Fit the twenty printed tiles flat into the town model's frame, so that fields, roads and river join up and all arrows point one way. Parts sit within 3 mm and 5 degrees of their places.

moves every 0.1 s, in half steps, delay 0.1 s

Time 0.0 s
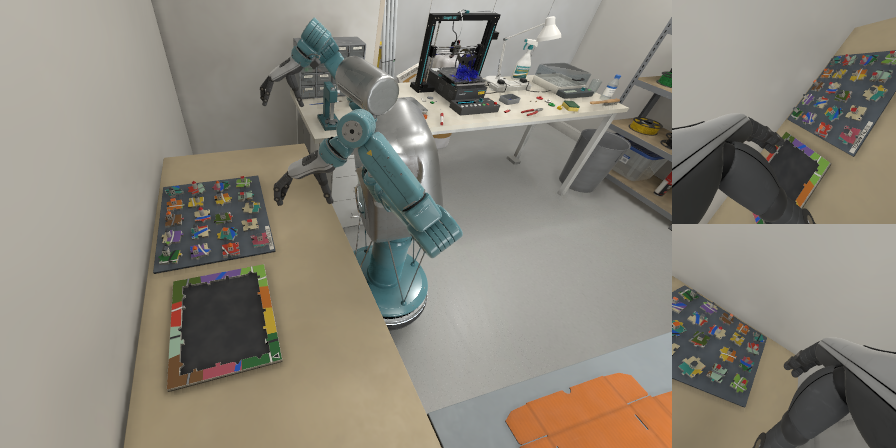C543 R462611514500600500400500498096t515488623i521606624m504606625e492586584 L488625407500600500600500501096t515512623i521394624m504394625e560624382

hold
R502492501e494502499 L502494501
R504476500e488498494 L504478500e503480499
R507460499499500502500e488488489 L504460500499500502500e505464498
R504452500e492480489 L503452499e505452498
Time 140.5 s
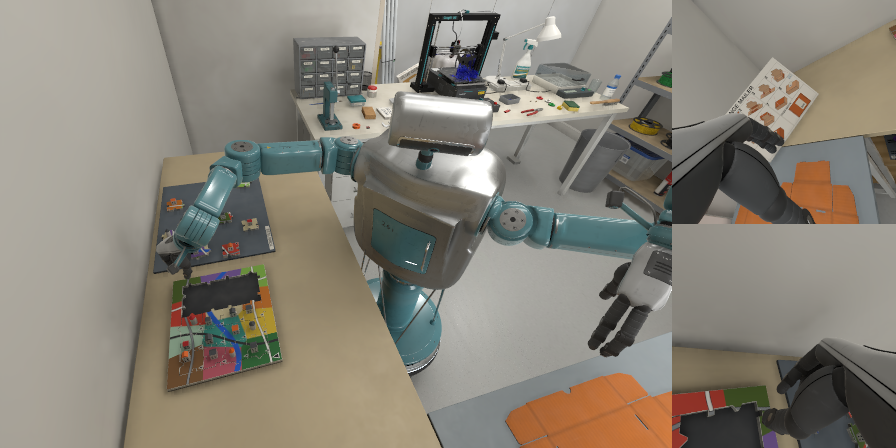C543 R407670391501600500409501542012t515527625i515567626m507543572e440625457 L613613323500600500558500581096t515512623i521394624m504394625e677611365

R446500614500468500500e493506633
R446500614500470500500m500501501e505512631
R446500614500470500500m500501501
R446500614500470500500
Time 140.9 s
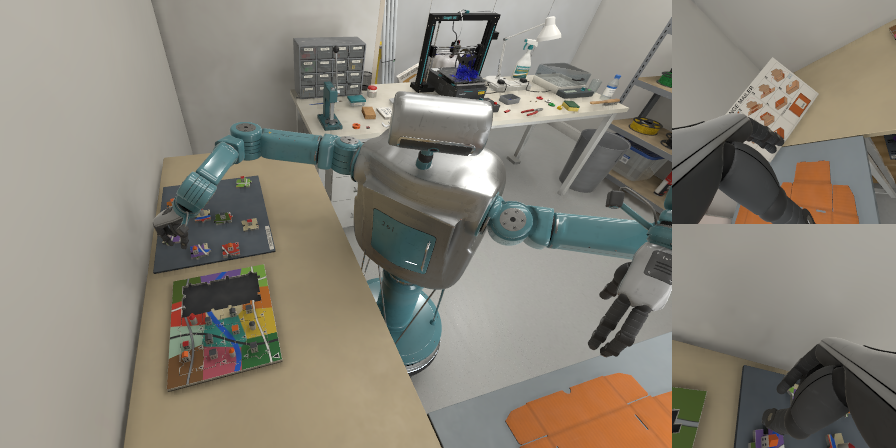C543 R396670416501600500402501520012t515527625i515567626m507543573e441627485 L613612323500600500558500581096t515512623i521394624m504394625e677611365

R446500614500468500500
R446500614500468500500
R445500616502470501500
R446500614502470501500
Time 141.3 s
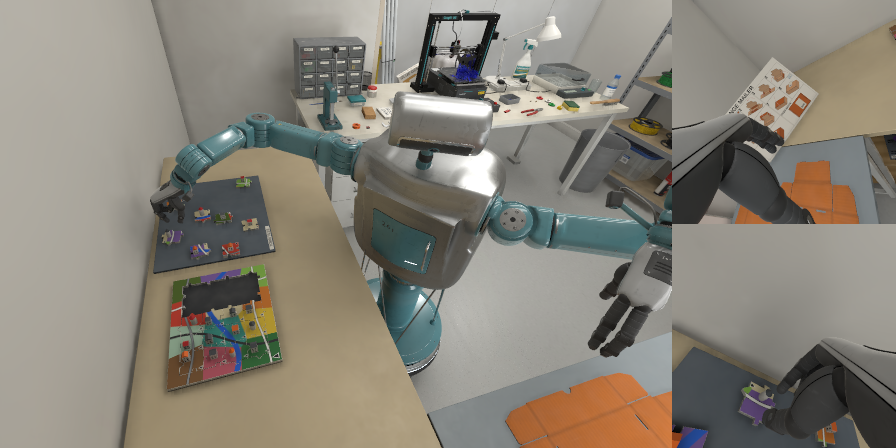C543 R386670437501600500400501499013t515527625i515567626m507543574e446629501 L613612323500600500558500581096t515512623i521394624m504394625e677611365

R448500611500470500500
R449502609499470502500
R455504596499472502500
R463508582499476502500
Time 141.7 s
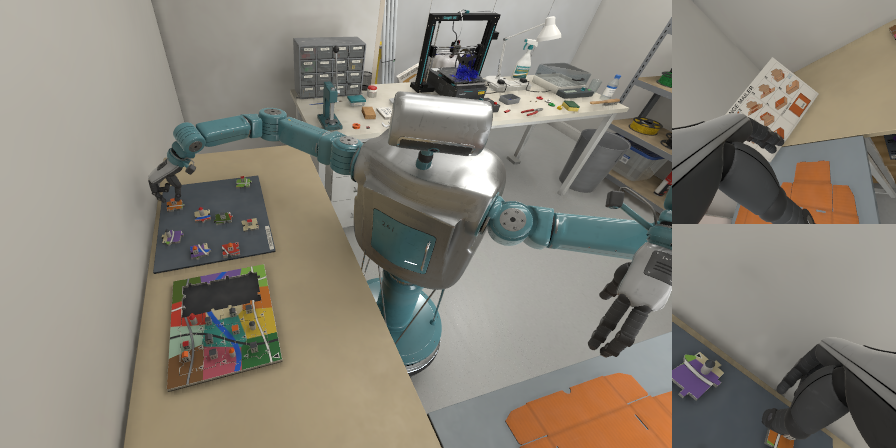C543 R374671464500600500403500475013t515527625i515567626m507543574e455630515 L613612323500600500558500581096t515512623i521394624m504394625e677611365

R472512560502482501500
R482514540502488501500
R490510520
hold
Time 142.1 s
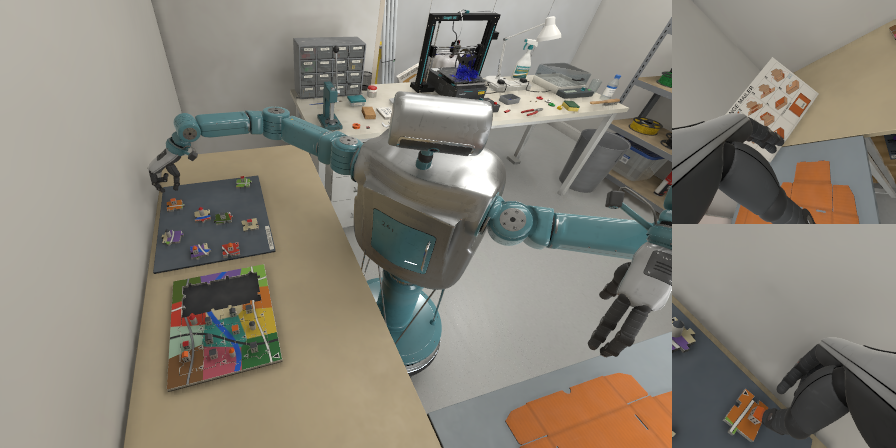C543 R369673475500600500407500464013t515527625i515567626m507543574e455631516 L613612323500600500558500581096t515512623i521394624m504394625e677611365

R500500500
hold
hold
hold
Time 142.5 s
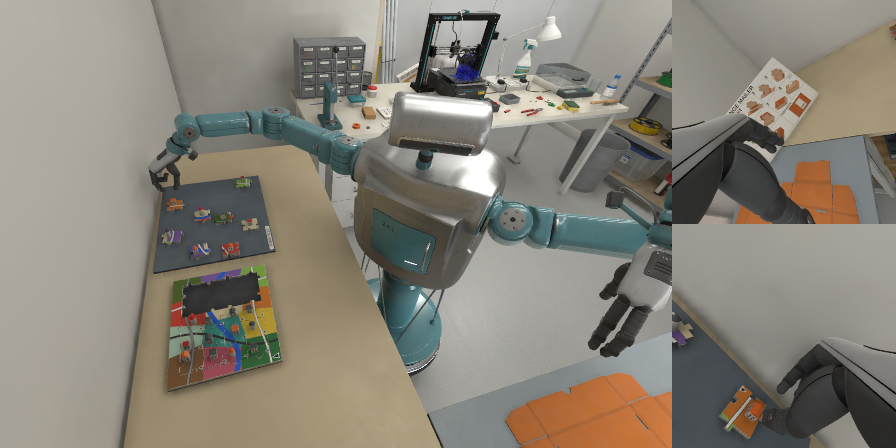C543 R368673476500600500407500464013t515527625i515566626m507543574e455631516 L613612323500600500558500581096t515512623i521394624m504394625e677611365

R500526500
R500550500
R500554500
R500542500
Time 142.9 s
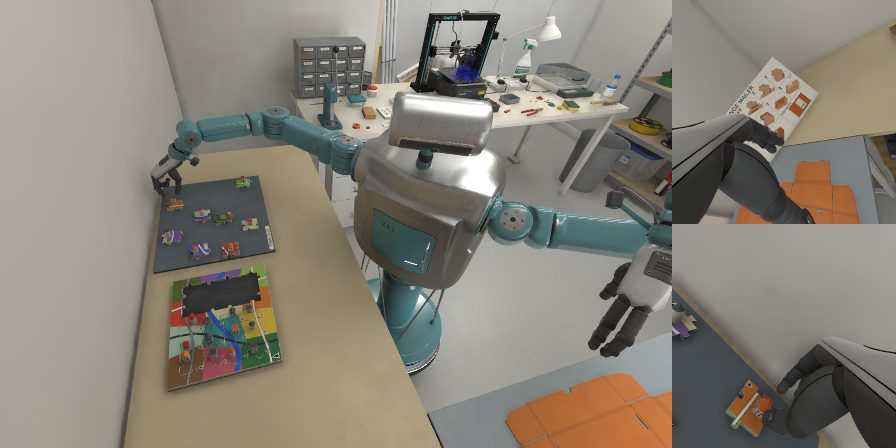C543 R368680476500600500407500464013t515527625i515567626m507543574e455631516 L613612323500600500558500581096t515512623i521394624m504394625e677611365

R501530498
R500520500e499506502
R500510500e499506502
Re499504502
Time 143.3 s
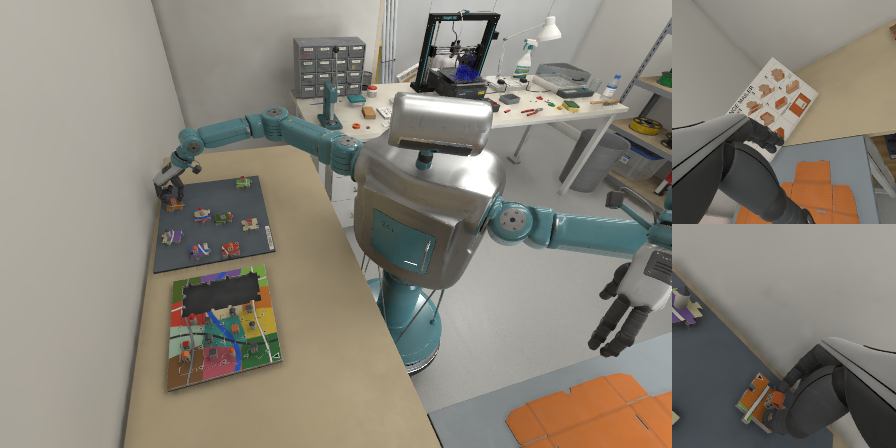C543 R368686476500600500407500464013t515527625i515566626m507543574e455631516 L613612323500600500558500581096t515512623i521394624m504394625e677611365

hold
hold
Rt500503500i500496500
Rt500506500i501494500
Ri501494500
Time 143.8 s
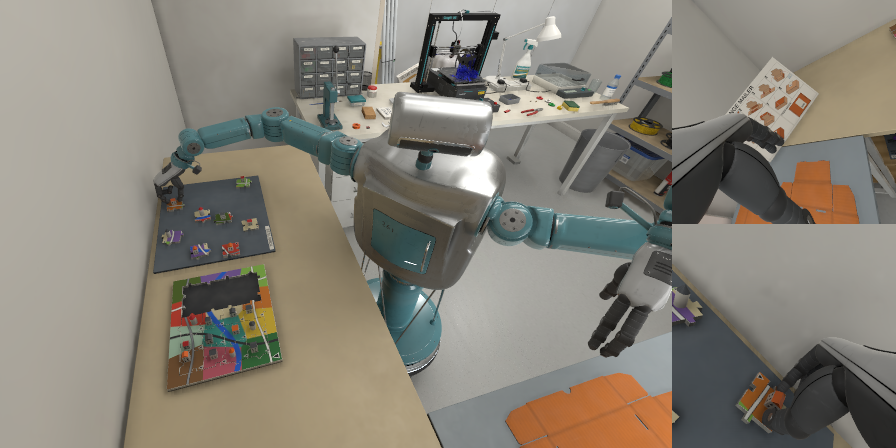C543 R368686476500600500407500464012t515528625i515566626m507543574e455632516 L613612323500600500558500581096t515512623i521394624m504394625e677611365

Rt500505500i501494500
Rt500505500i501494500
Rt500502499i500497499
Rt500506497i500494497m500500498
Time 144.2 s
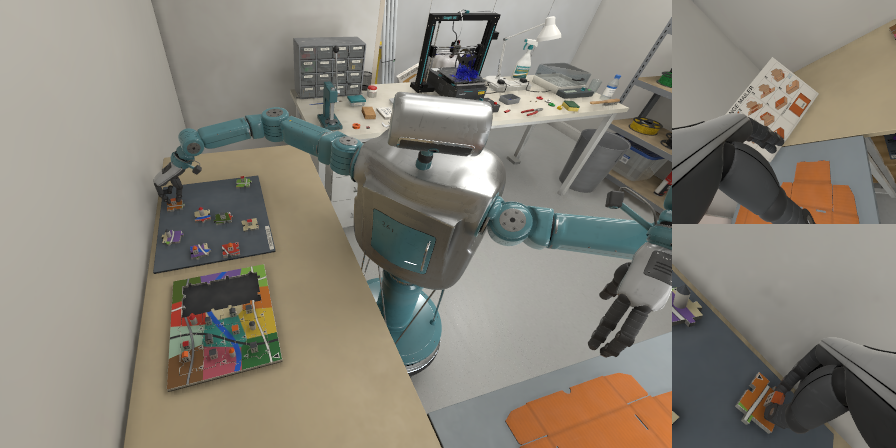C543 R368686476500600500407500464004t515533625i516560626m507543574e455632516 L613612323500600500558500581096t515512623i521394624m504394625e677611365

Rt501507497i501493497m500500497
R500496500t500508498i501493498m500500497
R500474500m500500497
R504448497m500500497
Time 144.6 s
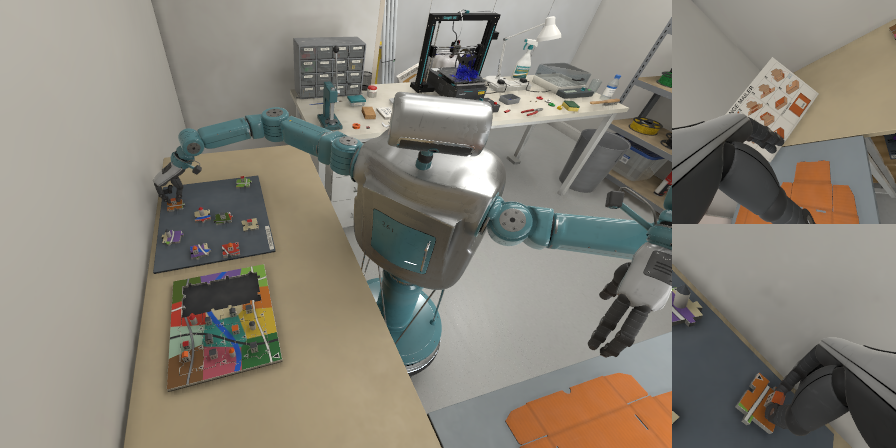C543 R368685476500600500407500464003t515533624i516559625m507544571e455632516 L613612323500600500558500581096t515512623i521394624m504394625e677611365

R521432477500498500500t501507498m500500497
R541430454500494500500
R564452427500488500500m500500497
R579478410500484500500
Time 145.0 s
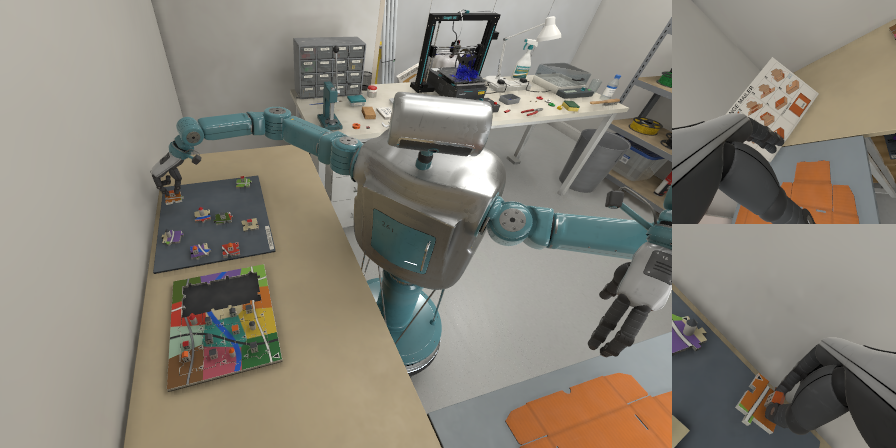C543 R374671469500600500408499461003t515534624i516559626m507544568e457631518 L613612323500600500558500581096t515512623i521394624m504394625e677611365

R587494400501478498500e502506505
R589500400501474498500i501492498m500501498
R590500398498468499500
R590502398498464499500
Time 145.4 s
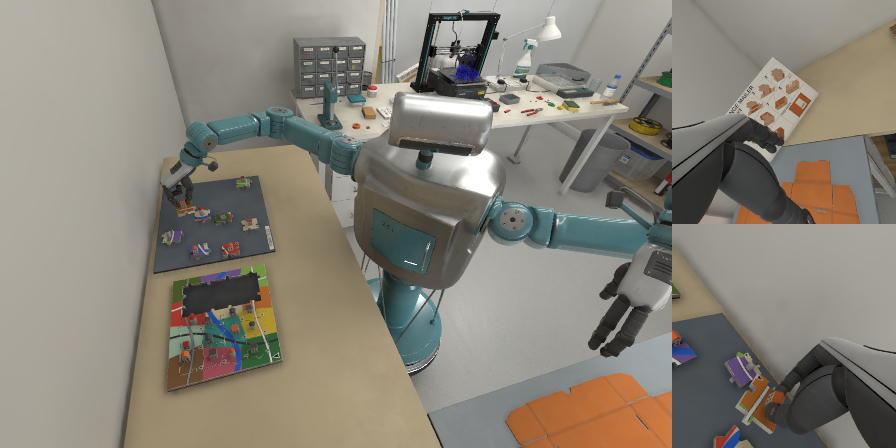C543 R390670450499600500414500448003t515534624i516559626m507544565e457632518 L613612323500600500558500581096t515512623i521394624m504394625e677611365

R589500400498460499500
R589500400499458497500
R588500399499454497500
R588500399498448499500
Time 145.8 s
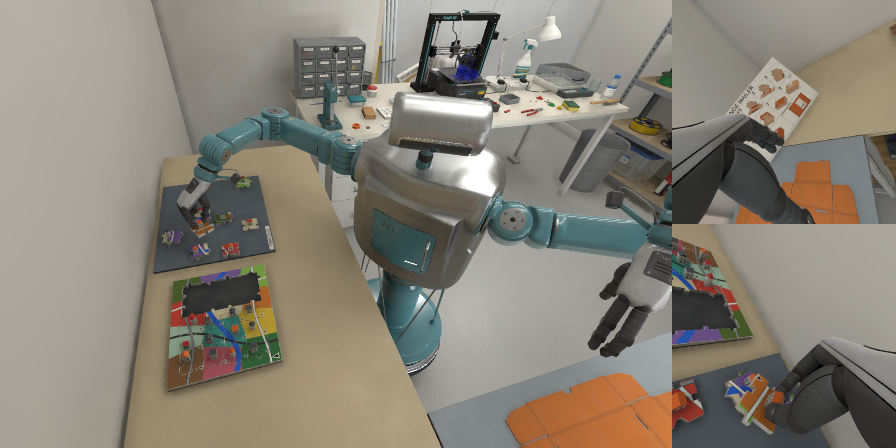C543 R409670429500600500432500426003t515533624i516559626m507545564e453630514 L613612323500600500558500581096t515512623i521394624m504394625e677611365

R589502400498444499500
R589500400498442499500
R589500400498438499500e464488421
R587502400498436499500
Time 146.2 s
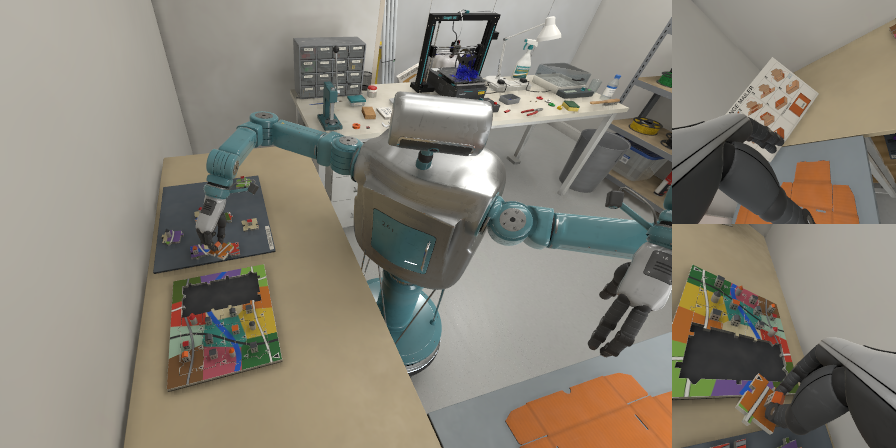C543 R428670407500600499467499406003t515533624i516559626m507545564e446630502 L613612323500600500558500581096t515512623i521394624m504394625e677611365

R580508408498436499500
R572520420499440497500
R550534442498454499500
R528544467498468499500
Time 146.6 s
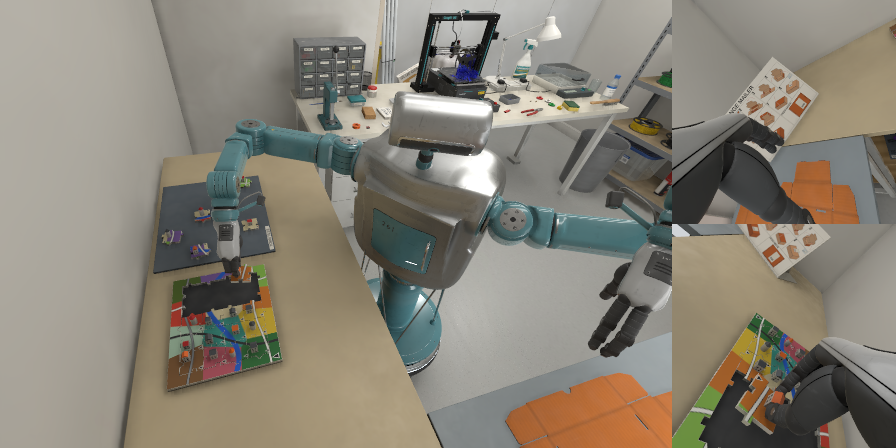C543 R446672387501600499513499401003t515533624i516559626m507545564e440628483 L613612323500600500558500581096t515512623i521394624m504394625e677611365

R511548488
R502544496500496500500
R500528500
hold
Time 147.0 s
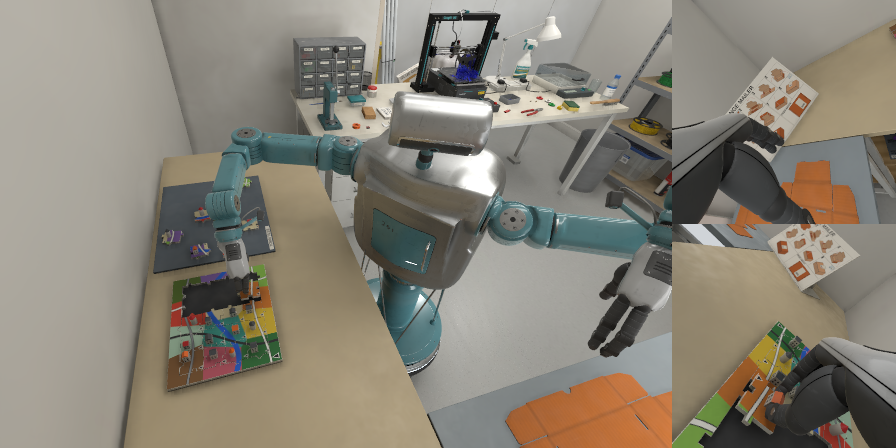C543 R449681383502600499527499404003t515533624i516559626m507545564e439632477 L613612323500600500558500581096t515512623i521394624m504394625e677611365

hold
hold
R499500502498500499500
R500500500496500498500
R500504500497500496500
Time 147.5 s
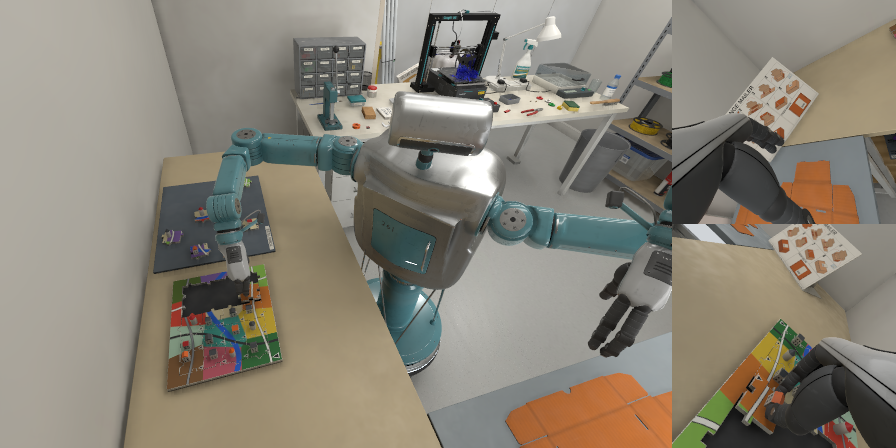C543 R449683383502600499527498404003t515533624i516559626m507545564e439632477 L613612323500600500558500581096t515512623i521394624m504394625e677611365

R500508500
R500512500
R502512501e500496500
R502512501
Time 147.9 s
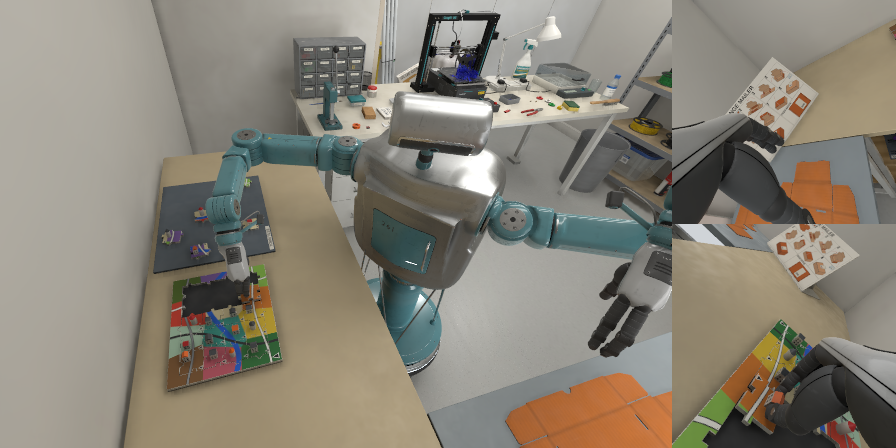C543 R449684383503600498527497404003t515533624i516559626m507545564e439633478 L613612323500600500558500581096t515512623i521394624m504394625e677611365

R500510500
R500510500500500500500
hold
R502500501
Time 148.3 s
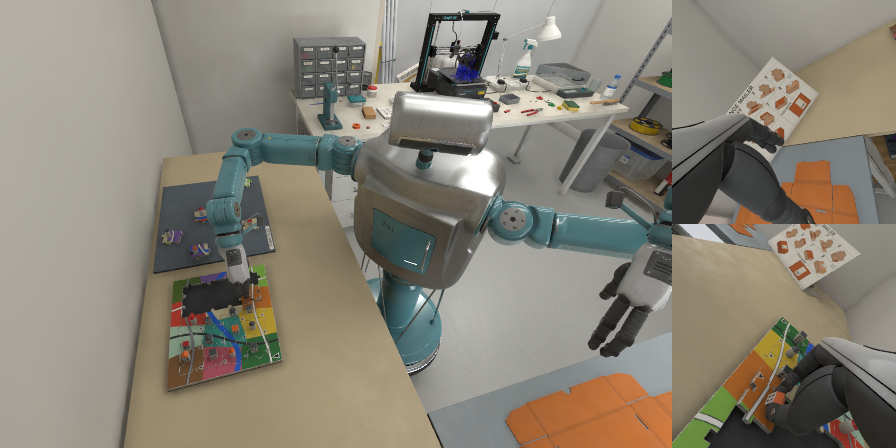C543 R449686383503600497527496404003t514533624i516559626m507545564e439632478 L613612323500600500558500581096t515512623i521394624m504394625e677611365

hold
hold
hold
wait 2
R502490501
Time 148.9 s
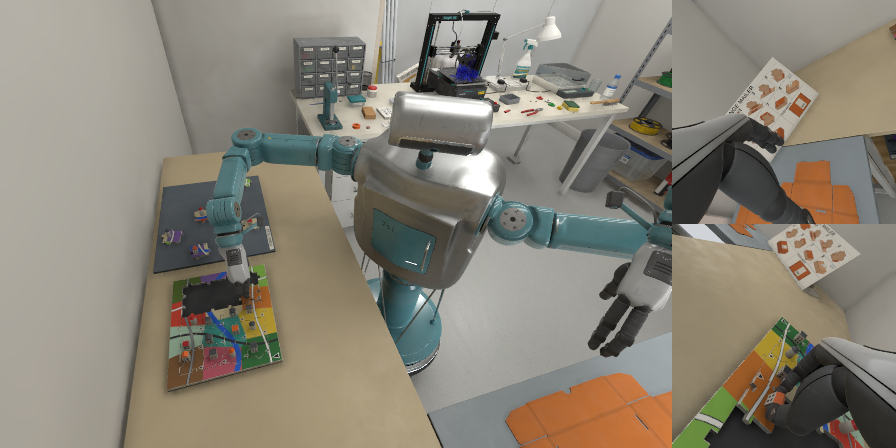C543 R449686383503600497527496404003t514533624i516559626m507545564e439632478 L613612323500600500558500581096t515512623i521394624m504394625e677611365

R502480501t502507499
R502484501
hold
hold
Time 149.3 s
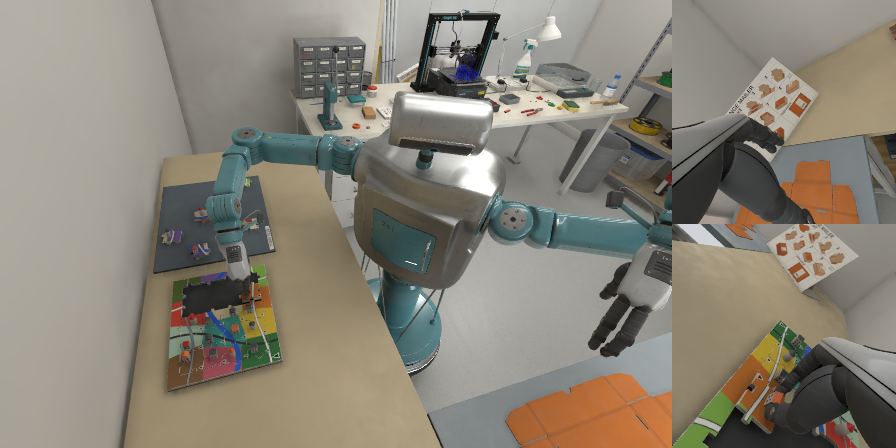C543 R450683383503600497527497404004t515533625i516559626m507545564e439632478 L614612323500600500558500581096t515512623i521394624m504394625e677611365

hold
R499500497503498504500
R499502497504496506500
R501506498
R500510500501498503500
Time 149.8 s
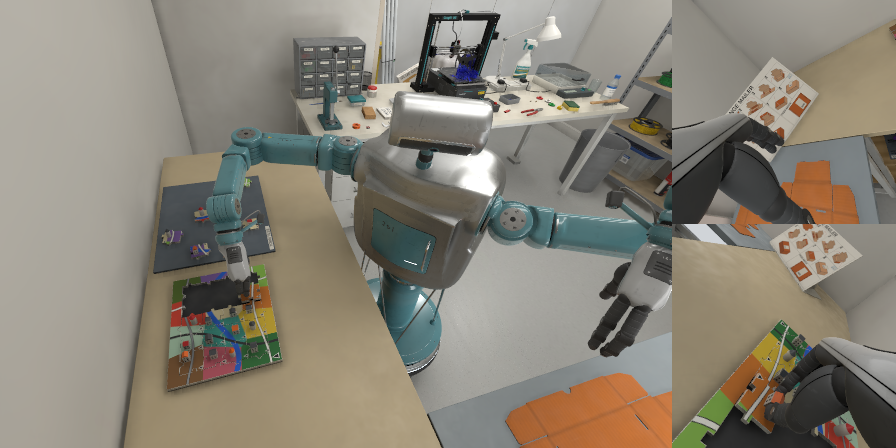C543 R449683383501600499529499404004t515533625i516559626m507545564e439632477 L613612323500600500558500581096t515512623i521394624m504394625e677611365

R500512500
R500512500
R500510500
R500508500
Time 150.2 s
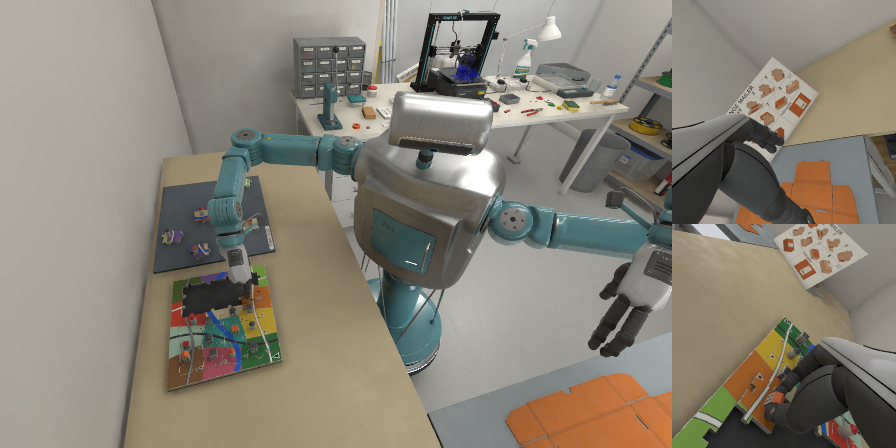C543 R449685383500600499530499404004t515533625i516559626m507545564e439632477 L613612323500600500558500581096t515512623i521394624m504394625e677611365

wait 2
Rt501506498i501493498
R500502500t500503499i500497499
Rt500499500i500501500
Rt500499500
Rt500498500i500502500
R500496500t500498500i499502500
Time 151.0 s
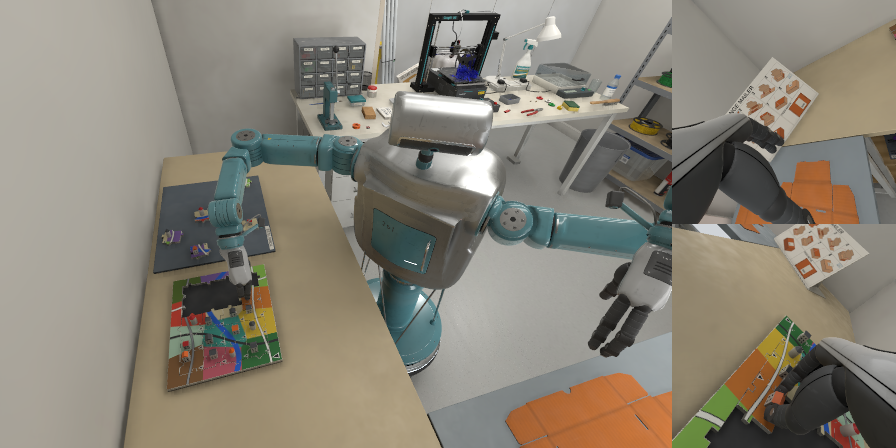C543 R449686383500600499530499404006t515532625i516560626m507545564e439633477 L613612323500600500558500581096t515512623i521394624m504394625e677611365

R500474500t500496500i499504500
R496448503t500496500i499506500m500500502
R485432521m500497505
R468430544t500499500i500502500m500498505
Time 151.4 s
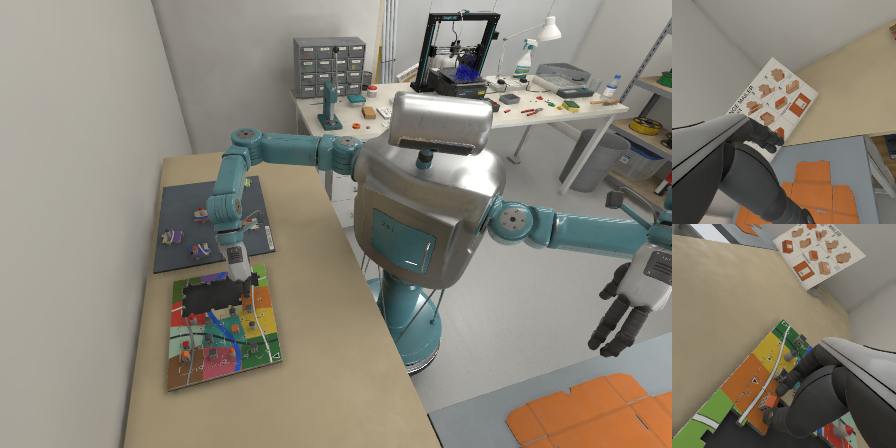C543 R449681383500600499529499404011t515528625i515564626m507545565e439631477 L613612323500600500558500581096t515512623i521394624m504394625e677611365

R450450576500498500500m499500503
R438476599500496500500m499500502
R440492613m500499503
R451498619503498499500m500499503
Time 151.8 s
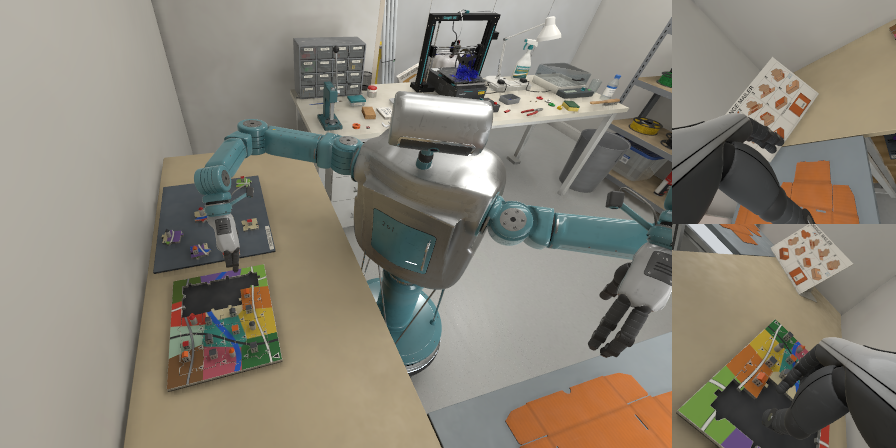C543 R440671398500600499531499405013t515527625i515566626m506543570e442629490 L613612323500600500558500581096t515512623i521394624m504394625e677611365

R468500625503496499500
R485502627m500501502
R501502626502498501500e558506593
R513502621502498501500e566510585
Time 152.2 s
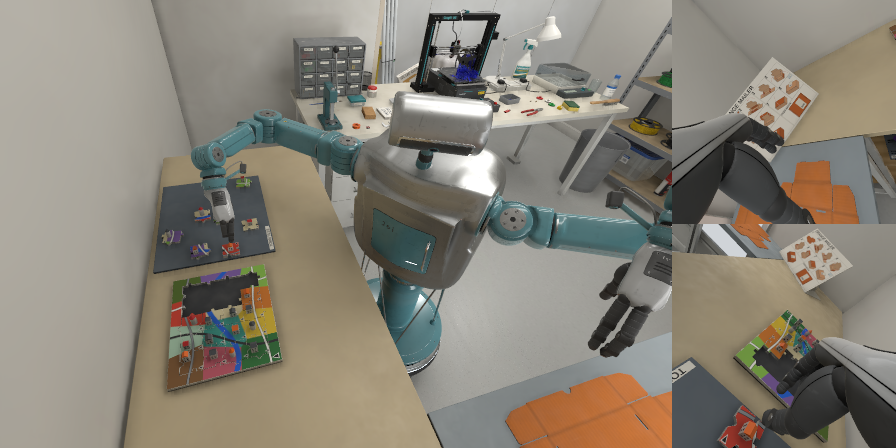C543 R432670424500600499533499405012t515527625i515566626m506542573e451630510 L613612323500600500558500581096t515512623i521394624m504394625e677611365

R520504607m500501501e565510571
R523508588501498498500e559508557
R518512565
R512514542503498499500
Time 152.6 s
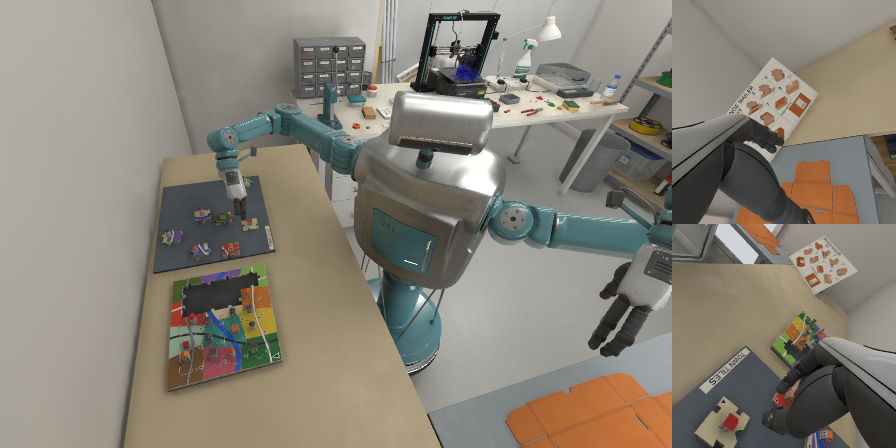C543 R436671447500600499534499406013t515527625i515566626m507543574e465632527 L614612323500600500558500581096t515512623i521394624m504394625e677611365

R507510522
hold
R500500500
hold
